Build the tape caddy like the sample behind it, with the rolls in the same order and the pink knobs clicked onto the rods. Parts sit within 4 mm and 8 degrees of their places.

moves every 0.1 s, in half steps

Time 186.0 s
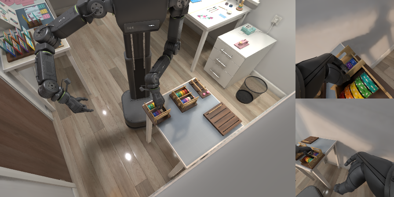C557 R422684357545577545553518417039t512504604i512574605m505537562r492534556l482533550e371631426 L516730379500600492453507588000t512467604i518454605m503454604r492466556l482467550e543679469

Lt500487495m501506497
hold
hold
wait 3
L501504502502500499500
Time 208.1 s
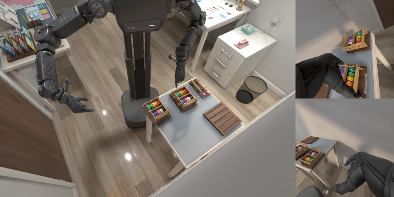C557 R422684357545577545553518417039t512504604i512574605m505537562r492534556l482533550e371631426 L552713421515599498524499597059t513511603i513414605m505463562r492466556l482467550e586653510

Le380542551
Le369540544
Le363538531
Le357534521
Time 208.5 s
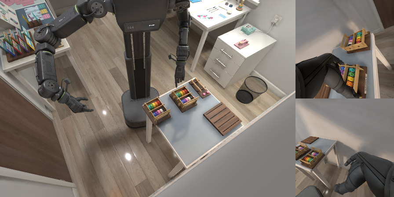C557 R422684357545577545553518417039t512504604i512574605m505537562r492534556l482533550e371631426 L552713421515599498524499597059t513511603i513414605m505463562r492466556l482467550e565660517

Le353530507
Le372524497
hold
L502500504
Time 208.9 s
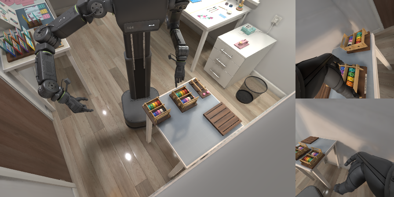C557 R421684357545577545553518417039t512504604i512574605m505537562r492534556l482533550e371631426 L551713421515599498524499597060t513511603i513413605m505463562r492466556l482467550e544665518

hold
hold
hold
hold
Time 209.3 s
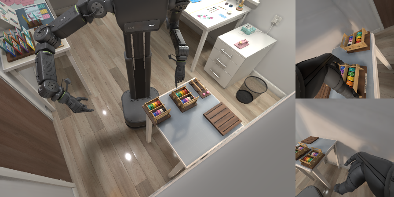C557 R422684357545577545553518417039t512504604i512574605m505537562r492534556l482533550e371631426 L552713421515599498524499597060t513511603i513413605m505463562r492466556l482467550e543665518

hold
L522502516495512498500t500496501i500501500
L546504532488528499500t500488502i500507501
L579518556482546500500t500484501i500512500e666414553
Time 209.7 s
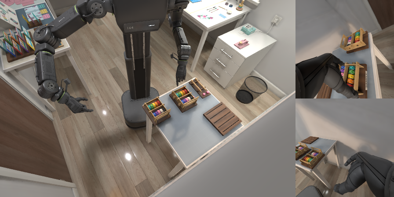C557 R421685357545577545553518417039t512504604i512574605m505537562r492534556l482533550e371631426 L556714424515599493533502594049t513503605i513420606m505463562r492466556l482467550e549662520

L600530570479556499500t500487500
L598534566479550499500t500490500i500505499
L582530552484540499500t500489500i500507500e684374476
L566526540488530499500t500494500i500512500e641398455
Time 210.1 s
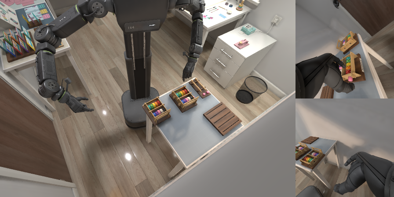C557 R422684357545577545553518417039t512504604i512574605m505537562r492534556l482533550e371631426 L571719434511597478558512580028t513488605i513430606m505463562r492466556l482467550e583641524

L560526536492526497500t500496500e575444470
L566532540492528497500t500498500i500504500
L585544555486540498500t500497500i500502500
L598550566479550499500t500496500
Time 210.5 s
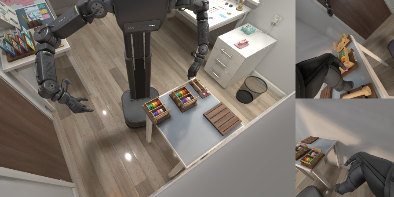C557 R422684357545577545553518417039t512504604i512574605m505537562r492534556l482533550e371631426 L583726441507596471573514567022t513485605i513438606m505463562r492466556l482467550e588638522

L597554569476550501500i500506499
L582552557480540501500t499500500i500501500
L554546535488526499500t500499500
L527538517
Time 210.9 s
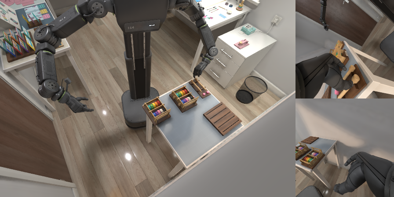C557 R422684357545577545553518417039t512504604i512574605m505537562r492534556l482533550e371631426 L596734450499592460585521548019t513483605i513439606m505463562r492466556l482467550e583648518

Lt500499500
hold
L499502503500500500500
hold
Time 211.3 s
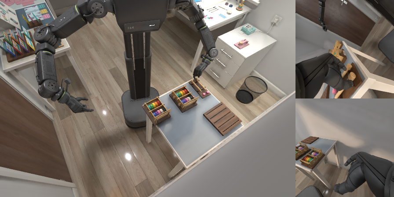C557 R422684357545577545553518417039t512504604i512574605m505537562r492534556l482533550e371631426 L596736450499592460586521547018t513482605i513439606m505463562r492466556l482467550e583650516

hold
hold
L500500500
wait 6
L498500501
hold
hold
hold
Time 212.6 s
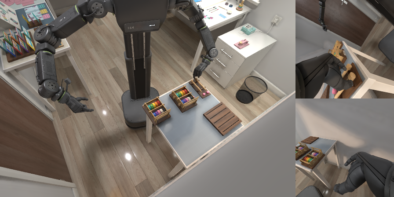C557 R422684357545577545553518417039t512504604i512574605m505537562r492534556l482533550e371631426 L596736450499592460586521547018t513482605i513439606m505463562r492466556l482467550e583650516

L500510500
L497518499
L497524499e501512484
L497524499
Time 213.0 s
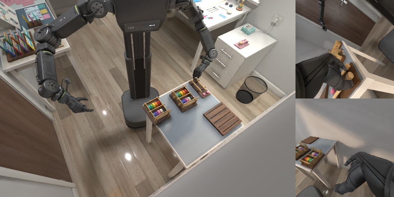C557 R422684357545577545553518417039t512504604i512574605m505537562r492534556l482533550e371631426 L596738450499592460586521547018t513482605i513439606m505463562r492466556l482467550e582652515

hold
L500508500
hold
hold
hold
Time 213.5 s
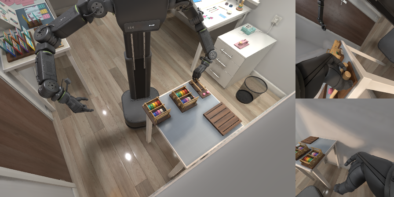C557 R422684357545577545553518417039t512504604i512574605m505537562r492534556l482533550e371631426 L596741450499592460586521547019t513482605i513439606m505463562r492466556l482467550e582653513

Lt500494500i500506500
hold
Lt500500499i500506500
Lt500498499i500502499
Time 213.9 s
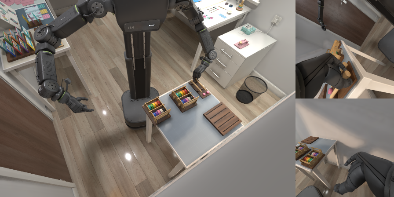C557 R422684357545577545553518417039t512504604i512574605m505537562r492534556l482533550e371631426 L596741450499592460586521547012t513478605i513445606m505463562r492466556l482467550e582653513

Lt501492498i501508498m500500499r500500499l500500499
Lt500499500i500503500m500499500r500501500l501500500
Li500499500m500500501
Lt500495499i500505498m500500499l500500499
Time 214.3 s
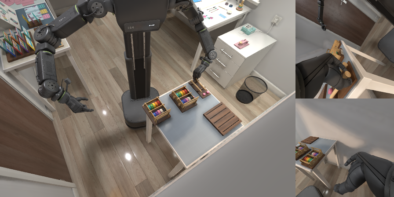C557 R422684357545577545553518417039t512504604i512574605m505537562r492534556l482533550e371631426 L596741449499592460586521547010t513478604i513447605m505463562r492467555l483467550e582653513

Lt501488497i502512496m500500497r500500498l500500498
Lt501484495i502515494
Li502514495m500500497r500500497l501500498
Lt501484495i502515495m500500497l501500498
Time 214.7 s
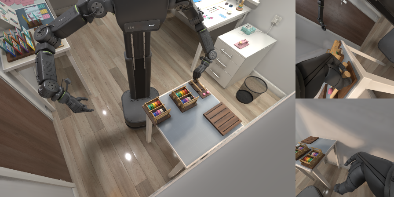C557 R422684357545577545553518417039t512504604i512574605m505537562r492534556l482533550e371631426 L596741449499592460586521547007t513475604i513449604m505463559r492467553l482467548e582653513

Lr500500498
Lm500500497r500500498l500500498
Lr500500498
hold
Lm500500498r500500498l500500498
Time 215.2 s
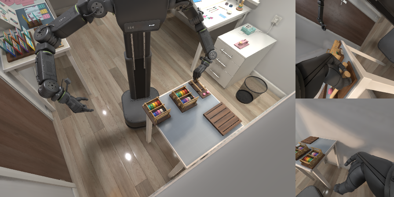C557 R422684357545577545553518417039t512504604i512574605m505537562r492534556l482533550e371631426 L596741449499592460586521547007t513475604i513449605m506463554r492467549l482467544e582653513

hold
Lm500500498r500499498l501501501
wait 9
L500482500
L501462497
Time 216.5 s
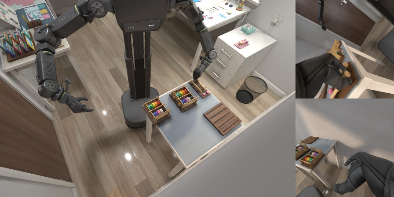C557 R422684357545577545553518417039t512504604i512574605m505537562r492534556l482533550e371631426 L596739449499592460586521547007t513475604i513449605m506463553r492466548l483468546e583652514

L506440477
L510426454
L516416426500500500500e546462494
L520410408e555462480
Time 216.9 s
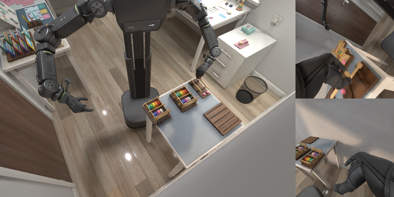C557 R422684357545577545553518417039t512504604i512574605m505537562r492534556l482533550e371631426 L598727441500592461586520547007t513475604i513449605m506463553r492466548l483468546e587646516

L523408398e559464467
L523408393e556468457
L522410396e555472451
L520416401e552474448
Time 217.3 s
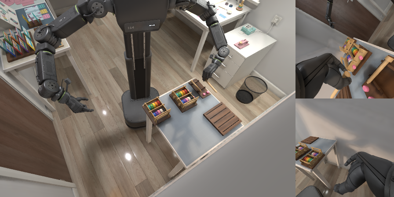C557 R422684357545577545553518417039t512504604i512574605m505537562r492534556l482533550e371631426 L601712423499592461586520547007t513475604i513449605m506463553r492466548l483468546e597641509

L516432419
L511448440
L507470467
hold
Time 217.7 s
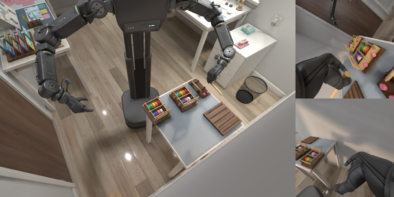C557 R422684357545577545553518417039t512504604i512574605m505537562r492534556l482533550e371631426 L603704413499592461586521547007t513475604i513449605m506463553r492466548l483468546e603638503

hold
hold
hold
hold
B499497499
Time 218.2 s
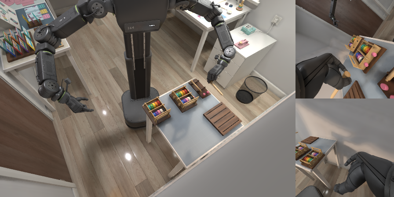C557 R422684357545577545553518417039t512504604i512574605m505537562r492534556l482533550e371631426 L604703413499592461586521547007t513475604i513449605m506463553r492466548l483468546e603638502

B495489495
B490477490
B484466486
B480456482
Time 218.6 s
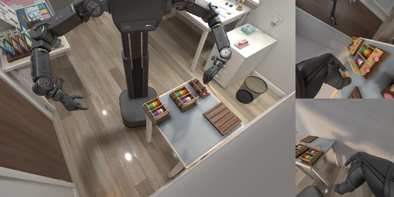C557 R411684360545577544551519416039t512504604i512574605m505537562r492534556l482533550e361631431 L594704412498592461587521545007t513475604i513449605m506463553r492466548l483468546e594637502

L488492504 B476449478
B474444476
B473442476
B474443476
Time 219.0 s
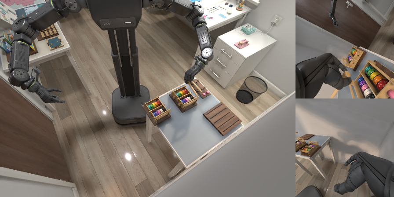C557 R376684372549577541545518412039t512504604i512574605m505537562r492534556l482533550e333631446 L563703411496592461590521539007t513475604i513449605m506463553r492466548l483468546e571638500

B475447477
B478452480
B482460483
B487471487
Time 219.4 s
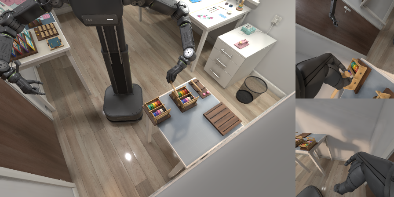C557 R347684385551577538539518410039t512504604i512574605m505537562r492534556l482533550e309631460 L535703412494592461592520533007t513475604i513449605m506463553r492466548l483468546e550638500

B492483492
hold
hold
hold
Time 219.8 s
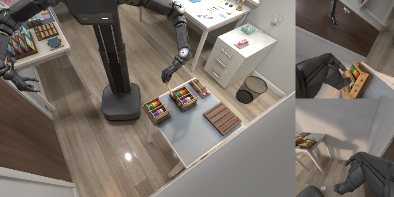C557 R342684388552577537538518409039t512504604i512574605m505537562r492534556l482533550e304631464 L531703412493592461593521532007t513475604i513449605m506463553r492466548l483468546e545638500

hold
hold
hold
hold
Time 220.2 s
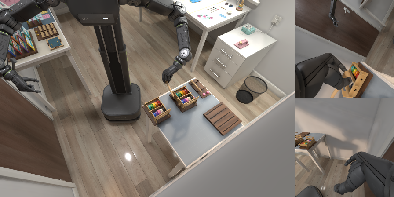C557 R342684388552577537538518409039t512504604i512574605m505537562r492534556l482533550e304631464 L531703412493592461593521532007t513475604i513449605m506463553r492466548l483468546e545638500

hold
hold
L484492486
L461484469502498499500
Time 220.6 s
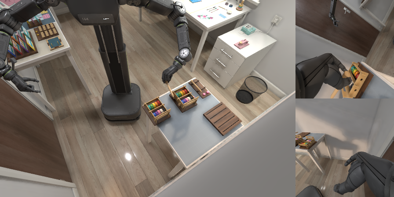C557 R342684387552577537538518409039t512504604i512574605m505537562r492534556l482533550e304631464 L530703412493592461593521532007t513475604i513449605m506463553r492466548l483468546e545638500

L433482445511490499500
L416488431521480498500
L415492427537466497500
L422496433549456495500
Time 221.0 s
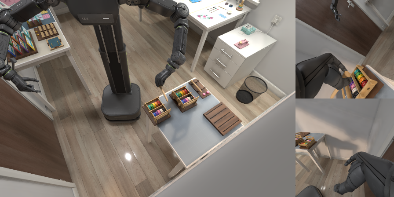C557 R342684388552577537538518409039t512504604i512574605m505537562r492534556l482533550e304631464 L518702401497596472589515542007t513475604i513449605m506463553r492466548l483468546e549634489

L434498438555448494500
L439502439559444492500
L442504440559442492500
L443506442559442492500
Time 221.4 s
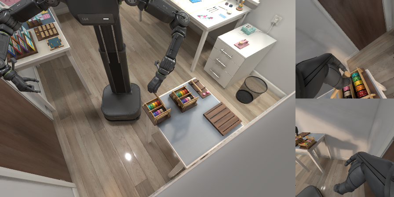C557 R342684387551577537538518409039t512504604i512574605m505537562r492534556l482533550e304631464 L507702392505600506572492569007t513475604i513449605m506463553r492466548l483468546e546640472

L445508443559442492500
L446510445558442490500
L445512447546440489500
L444514450527438486500e437526422
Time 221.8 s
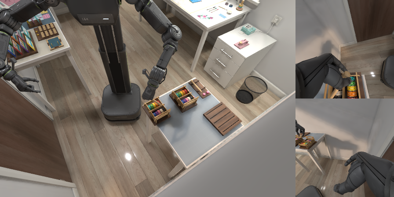C557 R342684387552577537538518409039t512504604i512574605m505537562r492534556l482533550e304631464 L498704383502592540545464582007t512475604i513449605m506463553r492466548l483468546e534649454

L445518456500438478500
L446520461476438472500
L447524464463438468500
L446526465456438467500
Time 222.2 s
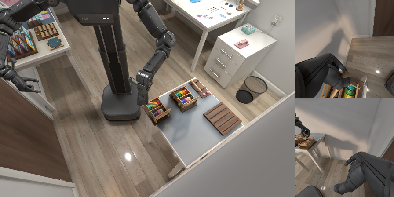C557 R342684387552577537538518409039t512504604i512574605m505537562r492534556l482533550e304631464 L489708376501594535507465593007t512475604i513449605m506463553r492466548l483468546e526654448

L445532463455438465500
L445536463454438463500
L445544459452440464500e368574502
L447556464455442465500e340576509
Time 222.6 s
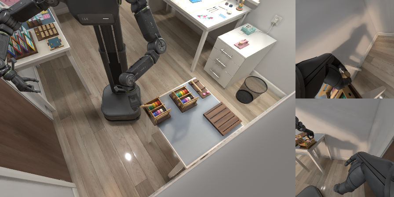C557 R342684387552577537538518409039t512504604i512574605m505537562r492534556l482533550e304631464 L480714368512598513468492594007t512475604i513449605m506463553r492466548l483468546e511664447

L451576471465454473500
L460592480475468479500
L476584488
L489566497493494495500
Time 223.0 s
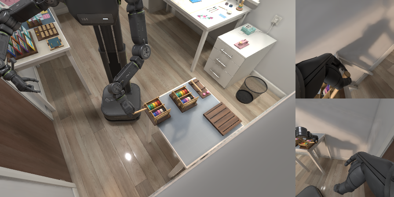C557 R342684387552577537538518409039t512504604i512574605m505537562r492534556l482533550e304631464 L473727362524597501448513584007t512475604i513449605m506463553r492466548l483468546e489670446

L499540503
hold
L502506504
hold
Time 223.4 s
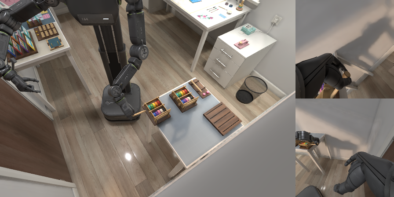C557 R342684387552577537538518409039t512504604i512574605m505537562r492534556l482533550e304631464 L472732362525597499447514584007t512475604i513449605m506463553r492466548l483468546e487670445

hold
hold
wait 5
L504498503
hold
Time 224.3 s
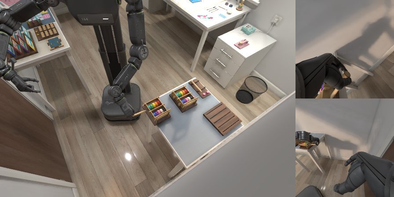C557 R342684387552577537538518409039t512504604i512574605m505537562r492534556l482533550e304631464 L472732362524597500447514584007t512475604i513449605m506463553r492466548l483468546e487670445

hold
hold
hold
L512506510503498494500
L521512514507496487500
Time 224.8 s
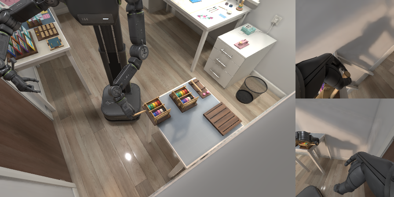C557 R342684387552577537538518409039t512504604i512574605m505537562r492534556l482533550e304631464 L473733363526597501447514584007t512475604i513449605m506463553r492466548l483468546e487670445

L525512518
L524508515503498494500
L524504515503500496500
L524502515
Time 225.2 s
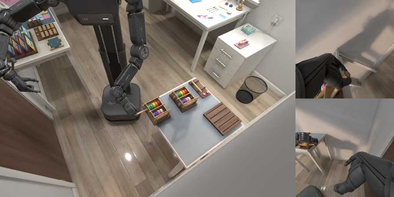C557 R342684387552577537538518409039t512504604i512574605m505537562r492534556l482533550e304631464 L477734365530595504447514584007t512475604i513449605m506463553r492466548l483468546e488671446

L517502511
hold
hold
hold
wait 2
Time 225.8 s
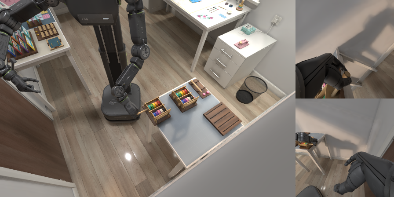C557 R342684387552577537538518409039t512504604i512574605m505537562r492534556l482533550e304631464 L479735366531595504447514584007t512475604i513449605m506463553r492466548l483468546e489671447

hold
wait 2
L518502513503500496500
L537508523505500493500
L554512535506500490500
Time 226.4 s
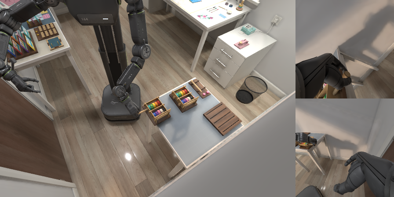C557 R342684387552577537538518409039t512504604i512574605m505537562r492534556l482533550e304631464 L482735368533594505447514584007t512475604i513449605m506463553r492466548l483468546e491671448

L563512539506500490500
L566510540504500491500
L564506541503500492500
L553502533502500495500
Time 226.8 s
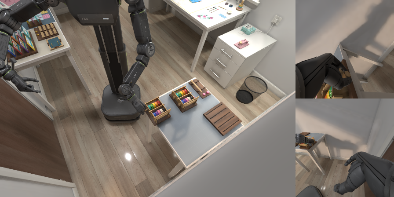C557 R342684387552577537538518409039t512504604i512574605m505537562r492534556l482533550e304631464 L493737375538592508448514584007t512475604i513449605m506463553r492466548l483468546e498672453

L542502528
L533500519
L524500517
L516498510e514496502
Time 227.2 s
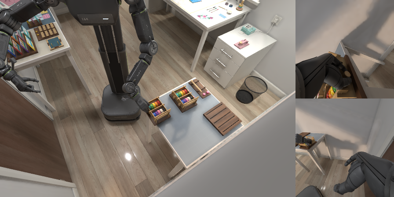C557 R342684387552577537538518409039t512504604i512574605m505537562r492534556l482533550e304631464 L498737378539592508448514584007t512475604i513449605m506463553r492466548l483468546e502672457

hold
hold
hold
hold
hold
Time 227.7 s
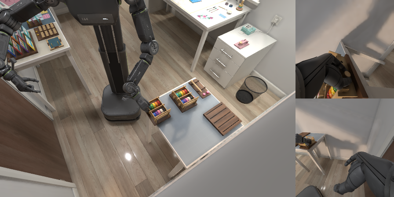C557 R342684387552577537538518409039t512504604i512574605m505537562r492534556l482533550e304631464 L499737378539592508448514584007t512475604i513449605m506463553r492466548l483468546e503672457

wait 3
Lt501492498i502508498
Lt500501500i500501500
Li500499500
Lt500501500i500499500
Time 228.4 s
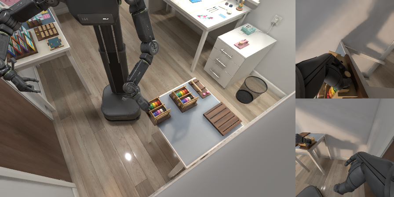C557 R342684387552577537538518409039t512504604i512574605m505537562r492534556l482533550e304631464 L499737378539592508448514584009t512477604i513447605m506463553r492466548l483468546e503672457

Lt500501500i500498500
Lt500503500i500498500
Lt500506500i499494500m500501503r500500502l500500501
Lm500501506r500499504
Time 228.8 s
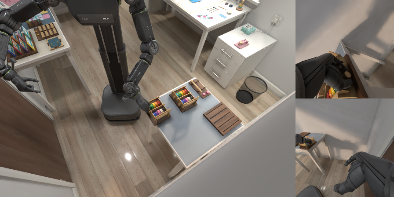C557 R342684387552577537538518409039t512504604i512574605m505537562r492534556l482533550e304631464 L499737378539592508448514584015t512481604i513442605m506464555r492466550l483468546e503672457

Li500495500m500500507r500500504l500499503
Lt500503501m500500505r500501503
Lm500500502r500501502l500500502
Li500498500m500500502r500500502
L500490500t500501500l500500501
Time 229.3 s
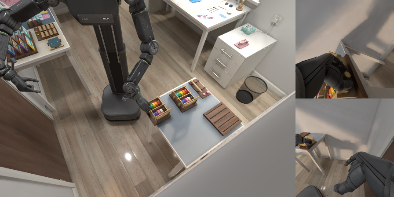C557 R342684387552577537538518409039t512504604i512574605m505537562r492534556l482533550e304631464 L499737378539592508448514584019t513484605i513440605m506464561r492467554l482468549e503672457

L494470497e491506505
L493440499502502504500r499500501e493510522
L502410508504504507500t500498500e495514543
L531398529508510519500e509516574
